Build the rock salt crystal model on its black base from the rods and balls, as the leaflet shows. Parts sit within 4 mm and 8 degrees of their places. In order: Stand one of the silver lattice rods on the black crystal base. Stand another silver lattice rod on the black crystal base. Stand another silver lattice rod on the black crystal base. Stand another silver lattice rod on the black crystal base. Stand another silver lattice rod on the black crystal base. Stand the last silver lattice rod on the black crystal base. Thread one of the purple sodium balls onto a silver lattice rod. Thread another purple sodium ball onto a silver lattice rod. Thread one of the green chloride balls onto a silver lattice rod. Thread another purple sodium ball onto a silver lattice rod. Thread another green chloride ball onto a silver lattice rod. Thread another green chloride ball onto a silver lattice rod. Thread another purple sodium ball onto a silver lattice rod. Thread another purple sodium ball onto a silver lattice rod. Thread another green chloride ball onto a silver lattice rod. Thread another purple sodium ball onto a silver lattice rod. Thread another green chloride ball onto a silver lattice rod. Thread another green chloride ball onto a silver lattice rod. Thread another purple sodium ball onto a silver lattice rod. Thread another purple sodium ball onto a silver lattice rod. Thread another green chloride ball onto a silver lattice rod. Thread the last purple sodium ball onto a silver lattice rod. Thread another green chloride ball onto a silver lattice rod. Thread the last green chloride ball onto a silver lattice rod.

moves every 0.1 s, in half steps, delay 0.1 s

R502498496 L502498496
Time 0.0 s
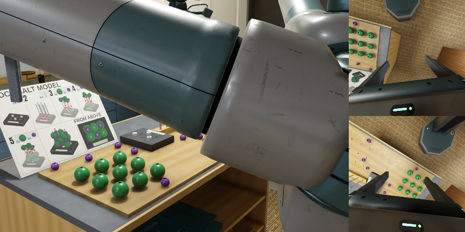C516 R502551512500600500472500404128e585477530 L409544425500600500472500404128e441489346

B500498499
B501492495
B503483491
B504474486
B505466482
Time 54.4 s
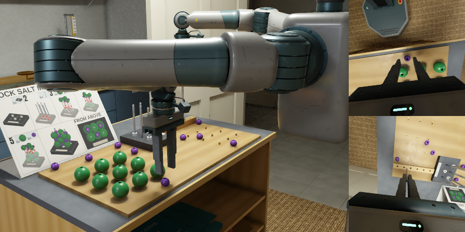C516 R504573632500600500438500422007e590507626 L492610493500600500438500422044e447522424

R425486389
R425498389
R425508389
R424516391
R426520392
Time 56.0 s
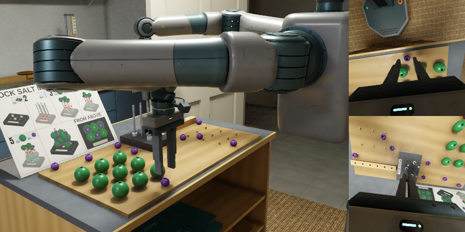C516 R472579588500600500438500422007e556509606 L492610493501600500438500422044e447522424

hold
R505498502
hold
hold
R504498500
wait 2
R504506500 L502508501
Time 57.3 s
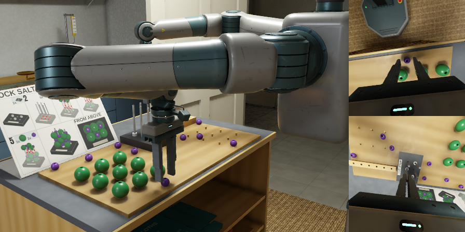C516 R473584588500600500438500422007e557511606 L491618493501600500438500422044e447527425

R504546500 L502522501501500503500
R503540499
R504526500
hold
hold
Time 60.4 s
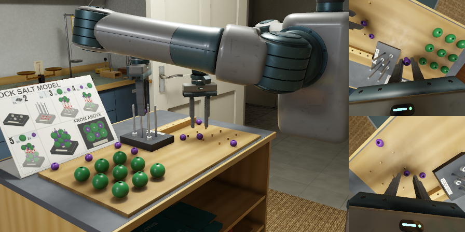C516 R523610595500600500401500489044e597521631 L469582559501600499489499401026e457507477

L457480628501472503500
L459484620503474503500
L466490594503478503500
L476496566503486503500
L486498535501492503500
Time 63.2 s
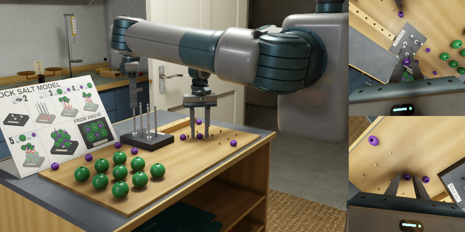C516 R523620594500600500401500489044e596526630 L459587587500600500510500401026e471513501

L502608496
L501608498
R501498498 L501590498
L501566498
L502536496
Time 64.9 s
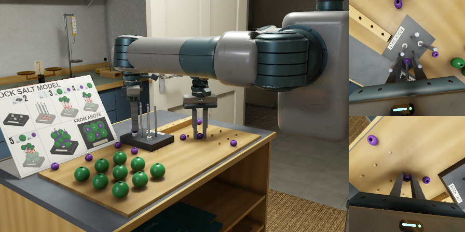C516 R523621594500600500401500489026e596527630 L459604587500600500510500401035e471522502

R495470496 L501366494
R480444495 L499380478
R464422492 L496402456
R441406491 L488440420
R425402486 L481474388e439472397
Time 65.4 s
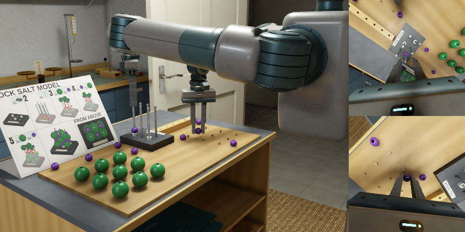C516 R520612594500600499401500489026e593521629 L459580583499600500510500401035e467509495

R413404484e427450467 L479504367
R408408485 L479520358499500497529
R403412487502500501500 L481530357
R400416488 L481536359
R397424486 L482542360
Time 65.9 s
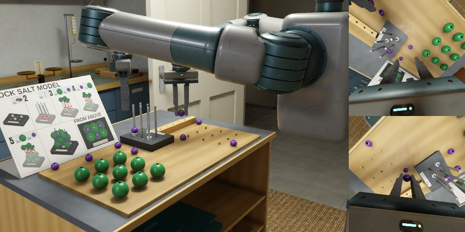C516 R501593591500600500401500489026e577511621 L454582556500600501510501401064e453507468

R391428483 L482546362
R393442484 L481546364
R397454484 L481548364e480526381
R417472489 L483550365498498499500e487522380
R442484491 L484550367
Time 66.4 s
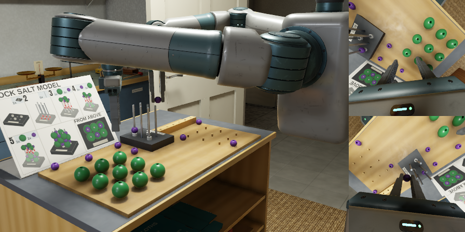C516 R478580589501600500401501489026e559507608 L450591528500600501510501401064e447512440

R470494497 L484550367
L484550372
L485548379
L487542393500500500500
L490536412
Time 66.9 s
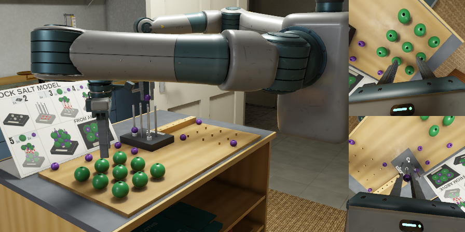C516 R472579588500600500401500489026e556508605 L445602501500600500511500401064e448518415

L492528430
L496516456
hold
hold
hold
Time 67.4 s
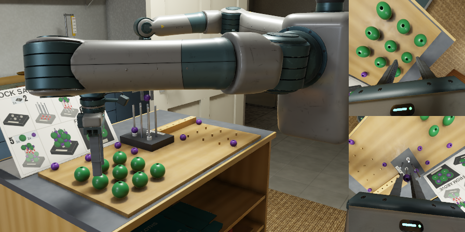C516 R472579588500600500401500489026e556508605 L444607490500600501511501401064e450521406

R503498499
hold
L504498502
R504498500 L505498504
R505498502
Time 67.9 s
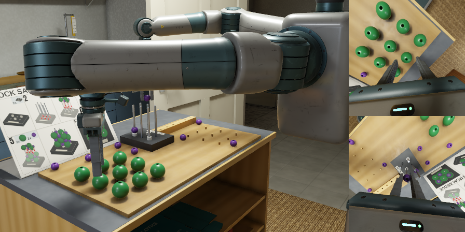C516 R472579588500600500401500489026e556508605 L444607490500600500511500401064e450521407

hold
hold
hold
hold
R504508500 L503506499e498500510
R504520502 L504518500e498502510
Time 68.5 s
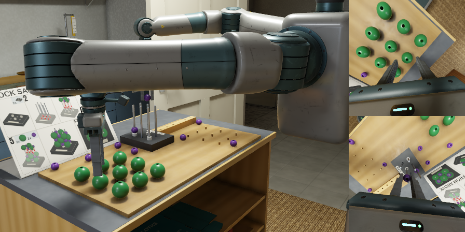C516 R473579588500600500401500489026e556508606 L444607490500600500511500401064e450521407

R504536502 L504538500
R504552502 L504552500
R502574501 L503550499
R502594501 L503540499
R504610500 L503522499
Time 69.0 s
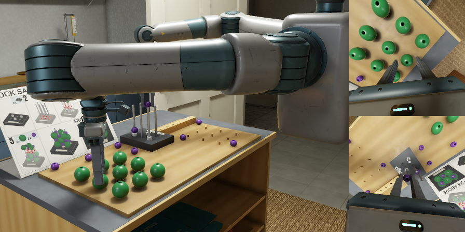C516 R473587588500600500401500489026e556512606 L444615490500600500511500401064e450523408

R504612500 L502508501499500502479
R504596500e490554493
R503572499
R503540499 L504496500
hold
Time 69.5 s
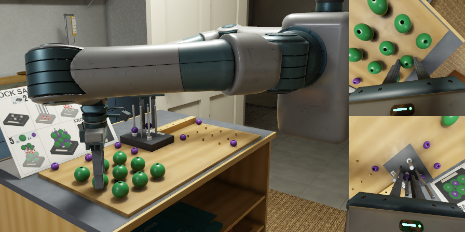C516 R473609588500600500401500489026e555524606 L444618490500600500511500401046e449524409

L504496500500500500496
R504498502500502500510 L502494501
R504496502500500500509 L502484501
R502494501 L504470506
R503480499 L507450523
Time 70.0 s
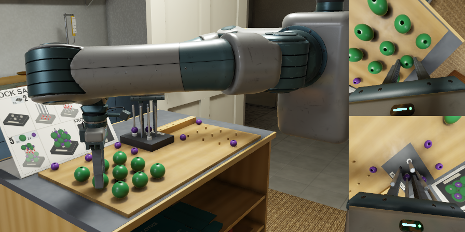C516 R473611588500600500401500489036e555525606 L444617490500600500511500401046e450523409

R503462499 L512434545
R504428500 L517426569
R504398502 L522426587
R504376502 L522428600
R505370498 L524432606e491468606
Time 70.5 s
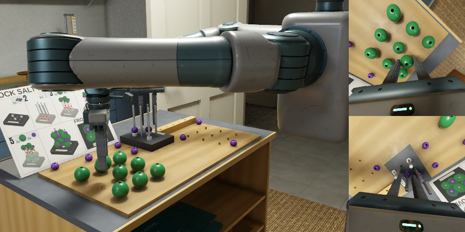C516 R473599588500600500401500489035e556517606 L446604502500600500511500401046e448518421

R520386496 L525438608e496468610
R538408493 L525440610e501464608
R572438487 L526444613502500501500
R603464481 L527444615
R627496477e585486560 L527448615
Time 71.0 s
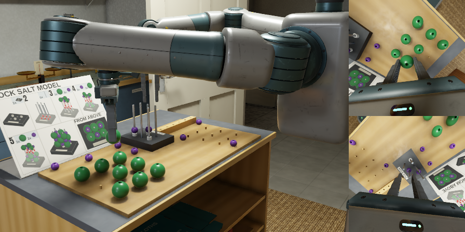C516 R477580587500600501401500489035e560507609 L450593522500600500511500401046e447512438

R636522476498500499509e591498561 L527448615
R637542474e585508554 L527452615
R635552474 L527456615
R633558473 L526460617
R631562474 L525464619
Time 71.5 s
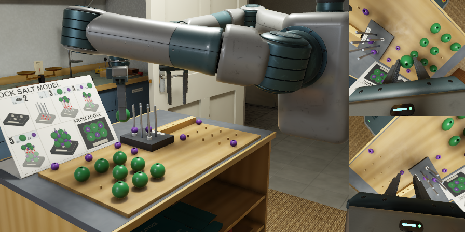C516 R506585582499600501401499489044e583507623 L456582549500600500511500401046e453506467

R631564474 L527468620
R631566474 L529472621
R629566473e569538527 L527478620
R626566474e568538524 L526484617
R620564473e563542520 L524490612
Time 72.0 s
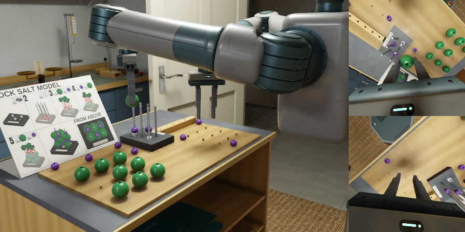C516 R533598577499600500401499489044e599514630 L461576575501600500511499401046e465506492

R610558475e563542520 L522494602
R591548480e551536514 L518500581
R567534484 L512502556
R539520487 L506502529
L500500509502502501500
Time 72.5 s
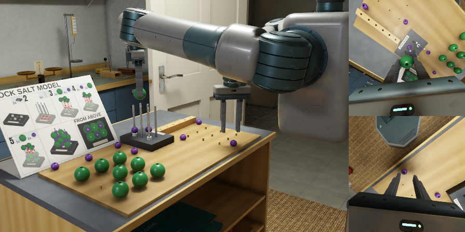C516 R553609573499600500401499489044e609521633 L465576594500600500511500401046e479509509

hold
hold
hold
hold
R501498498
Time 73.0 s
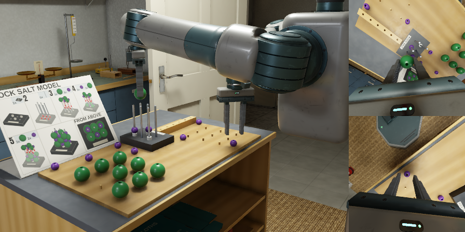C516 R554610573500600500401500489044e609521633 L465576595500600500510500401046e479509510

hold
R499498497 L499498493
hold
L499498493
R499498497
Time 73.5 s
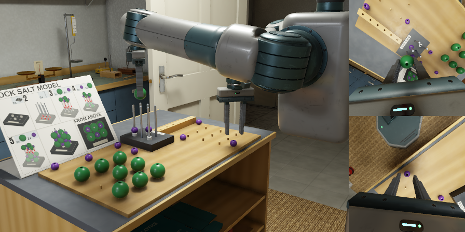C516 R554610573500600500401500489044e609521633 L465576594500600500510500401046e479509509

hold
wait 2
R500508496 L502508496
R500520496 L502518496
R500540496 L502530496
R501554498 L499536497
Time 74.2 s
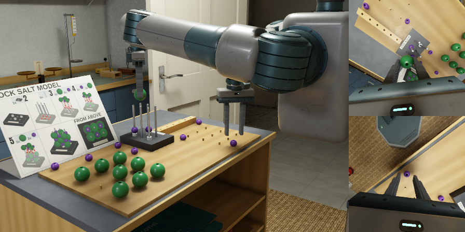C516 R554611573500600500401500489044e609522633 L465577594500600500510500401046e479510509

R501552498 L500554496
R501542498 L502574496
L502592496
R500510496500500500479 L502600496
R501500498 L502602496
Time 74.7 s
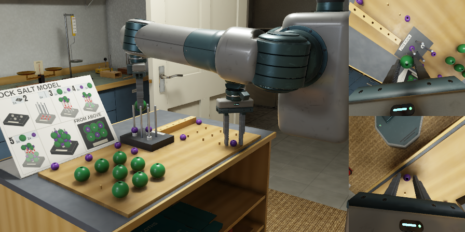C516 R554621573500600500401500489043e608529633 L465592594500600500510500401046e478519510

L502598496
R501496498 L502580496
L500558496
R500496496502500501496 L500532496
hold
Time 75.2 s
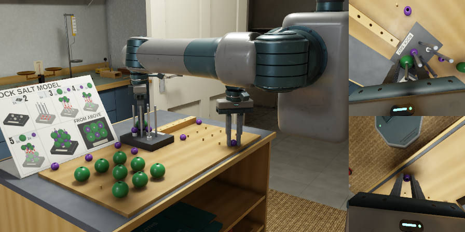C516 R554621573500600500401500489024e608529633 L465610594500600500510500401046e479529511

hold
L502500496500500500510
L502498496500500500509
L502494496
R501498498 L502480496
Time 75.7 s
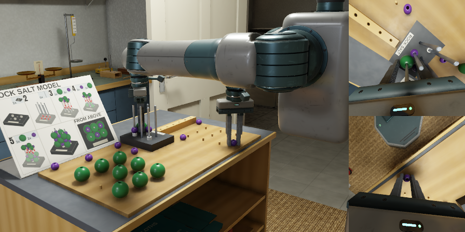C516 R554621573500600500401500489024e608529633 L465611594500600500510500401055e479529511

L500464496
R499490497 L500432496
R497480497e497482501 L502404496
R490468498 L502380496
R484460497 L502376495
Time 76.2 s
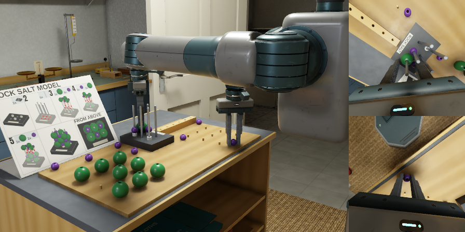C516 R553619573500600500401500489024e607527633 L465599595500600500510500401055e477521510

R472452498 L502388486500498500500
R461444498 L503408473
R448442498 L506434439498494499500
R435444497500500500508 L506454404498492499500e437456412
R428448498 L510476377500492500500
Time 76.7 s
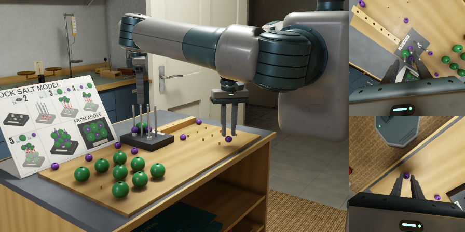C516 R546609573500600500401500489022e602520632 L466580589499600500512500401055e471509501

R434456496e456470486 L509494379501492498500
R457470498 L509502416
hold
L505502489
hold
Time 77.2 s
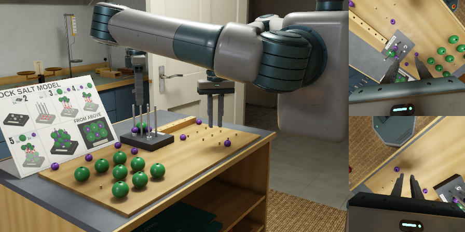C516 R536602573500600500401500489023e596515630 L467578572500600501517501401055e462505486

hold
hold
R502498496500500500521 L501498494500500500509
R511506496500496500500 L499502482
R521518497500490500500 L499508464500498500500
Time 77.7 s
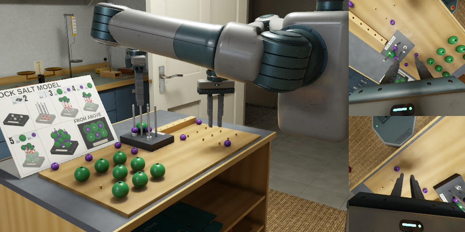C516 R536602573500600500401500489027e596515630 L467578572500600500517500401064e462505486

R539538496500480500500 L497518435500494500500
R553554495500472500500 L495526405500492500500
R559570496500466500500 L493532380500490500500
R553576495502464501500 L492536367500490500500
R535568496503474499500 L492538362498490499500
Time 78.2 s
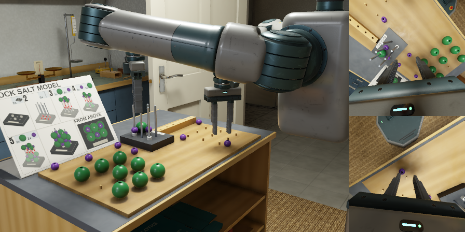C516 R545612573500600500404500472044e602523632 L466583555499600501521501402064e454507468

R517550497e498530499 L492540362499490497500
R505530498e496514500 L491538364499490497500
R501512498500498500479 L492538362498488499500e479514376
L495540361498488499500
L496538364498490499500
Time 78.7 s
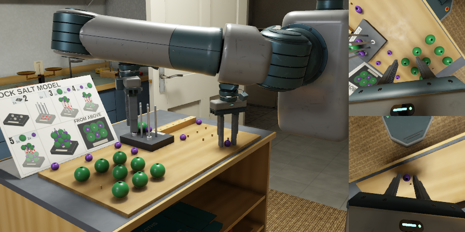C516 R548621573500600500407500464026e602527632 L463592527500600500529501404064e448510441

R503496499 L494538363498490499500
L494538363498490499500
R503498499500500500496 L494538363500490500500
R501496498 L493540365500490500500e519524370
R501484498500502500500 L493538370498490499500
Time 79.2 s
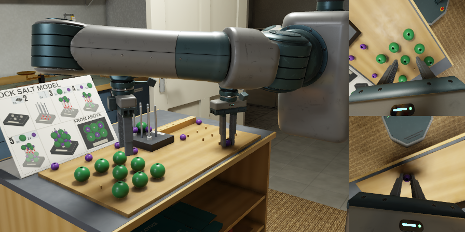C516 R548621573500600500407500463026e602527632 L462599502500600500535501406064e448514419

R494466499 L494534379498490499500
R473442501500506500500 L496526402498492499500
R447422500500508500500 L499518429
R419412500500510500500 L500510461
R401414501500512500500
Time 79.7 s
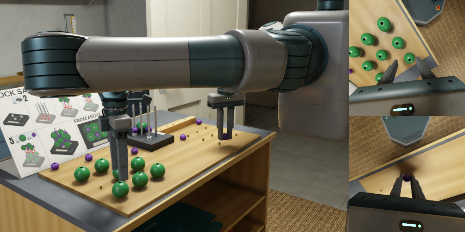C516 R543611573500600500406500467026e598520631 L461606477500600501541501409064e454519394

R387422501500512500500e422448469
R380428503500512500500 L502498501500498500500
R377432501499512502500
R375436500499512502500
R372440501501512503500 L503498499
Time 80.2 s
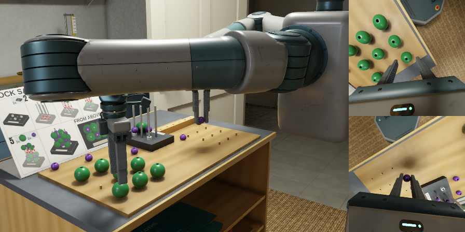C516 R518596573501600500403501475026e582511623 L460607476500600500542500409064e455520393

R372444501501512503500
R369448502501512503500
R371450503501512503500
R376454503501512503500
R387458501501512503500e421488433
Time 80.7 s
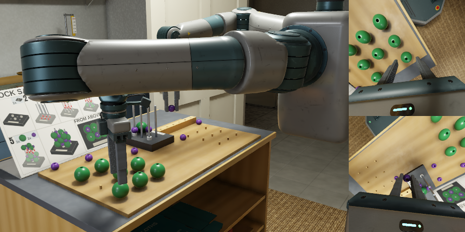C516 R490585574501600500401501484026e563507611 L460607476500600500542500409064e455520393

R409468502e436492442
R433476502501506503500e451494453
R463486503
R484492501
hold
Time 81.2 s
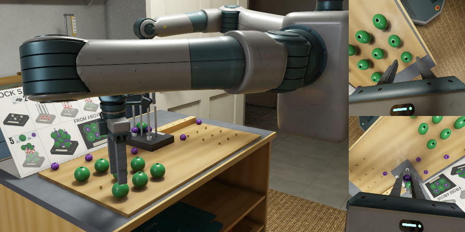C516 R474579574500600500401500489026e554506603 L460607476500600500542500409064e455520393

hold
hold
hold
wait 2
R507498503 L505498504
hold
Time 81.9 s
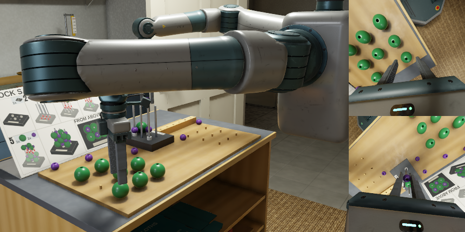C516 R474579574500600500401500489026e554506603 L460607476500600500542500409064e455520393

hold
hold
hold
R504502502500502500500 L504506500
R504508502 L504518500
R505518502 L505538502
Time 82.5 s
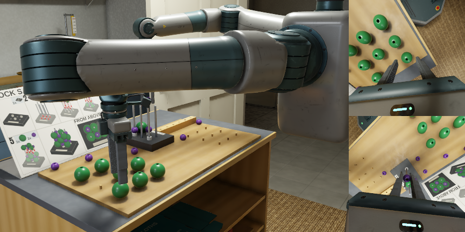C516 R474579574500600500401500489026e554506603 L461608477500600500542500409064e454520394

R504526502 L504552502
R504540502 L504552502e494518517
R504554500 L503542499
R504576500 L504524502
R503592499 L504508502500500500479
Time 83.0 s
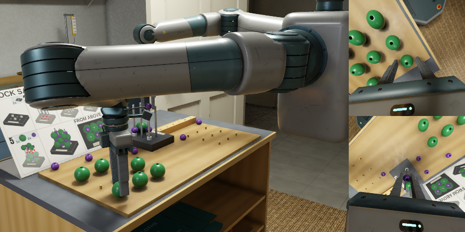C516 R474587574500600500401500490026e554511604 L461617477500600500542500409064e453523396

R503604499
R502606501 L503496499
R504588502
R504564502
R504536500 L504496502499500502495
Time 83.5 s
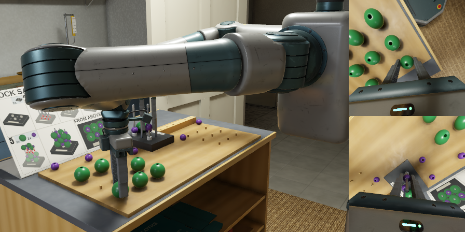C516 R474608575500600500401500490026e553523604 L461618477501600500542500409047e453524396

L504494502
L504486502
R503498499500500500510 L503472503500496500500
R503496499500500500509 L504454515500488500500
R503492499 L503436532500480500500
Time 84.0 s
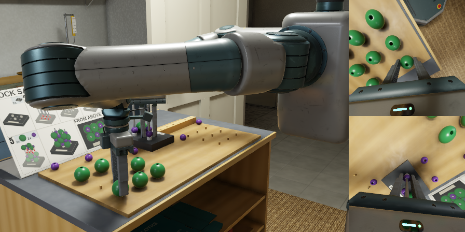C516 R474611575500600500401500490036e552525604 L461616477500600500542500409047e453523396

R504480502 L505424553500474500500
R504462502 L506422569500470500500
R504428502 L507422582500466500500e480456579
R503396499 L509426587500466500500
R503374499e503428497 L508430594500464500500
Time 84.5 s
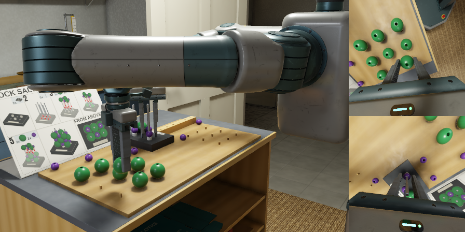C516 R474604575500600500401500490035e553519604 L461601490500600500560500420047e450514409

R506368501e504424495 L509434596500464500500
R516384514500494500500 L509438601502464501500
R527410532500486500500 L509442605502464501500
R549440562500478500500 L508448607502464501500
R568468588500472500500 L509452610500464500500
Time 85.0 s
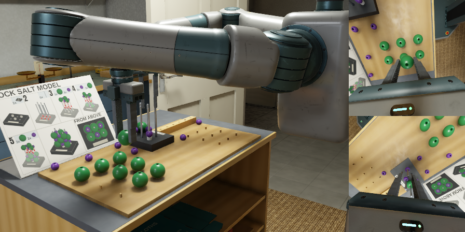C516 R476580577500600500401500485035e558506607 L462588510500600500579500439047e448507430

R581498607500468500500 L509460612499464502500
R585524611500466500509 L510464612501466503500
R586542610501466498500 L510470614501466503500e517480613
R584550609501466498500 L510474614502464501500e521484613
R584556606501466498500 L508476613502464501500e527486615
